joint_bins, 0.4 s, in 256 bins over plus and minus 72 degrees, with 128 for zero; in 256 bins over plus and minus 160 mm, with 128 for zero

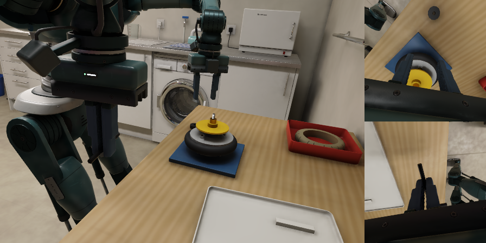R joints 51 97 -55 121 92 -85 115, 317 -431 193, -1 0 -100, -100 0 1, 6. L joints 95 19 -105 100 -87 76 15, 414 24 150, -1 0 -100, 91 41 -1, 44. Torso joints 432. Base. Camera 477 -728 371, -15 91 -38, 98 19 6

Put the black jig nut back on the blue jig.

127 128 127 128 127 129 128 0 128 139 125 139 124 126 196 103 131 128 128 128
